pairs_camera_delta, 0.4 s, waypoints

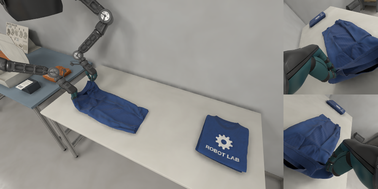R -499 16 1170, -4 71 71, 90 34 -29, 0, tips 17 40 124, 22 50 126, 4 45 125, -12 46 122. L -413 -120 1305, -5 72 69, -90 -34 29, 0, tips 16 -36 125, 22 -48 125, 4 -48 125, -13 -47 122. Base. Camera 1745, 0 -73 -69

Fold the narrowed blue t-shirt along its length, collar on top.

R: position x=+0 y=+0 z=+0 thumb thumb_x=+4 thumb_y=+34 thumb_z=-18 index index_x=-3 index_y=-24 index_z=-13 middle middle_x=+2 middle_y=-10 middle_z=-6 ring ring_x=+0 ring_y=+0 ring_z=+0 | L: position x=-1 y=-1 z=+1 rotation rx=+0.2 ry=+0.0 rz=+0.0 thumb thumb_x=+4 thumb_y=-39 thumb_z=-20 index index_x=-4 index_y=+23 index_z=-12 middle middle_x=+1 middle_y=+11 middle_z=-6 ring ring_x=+0 ring_y=+0 ring_z=+0 | base forward=+0 left=+0 turn_left=+0.0
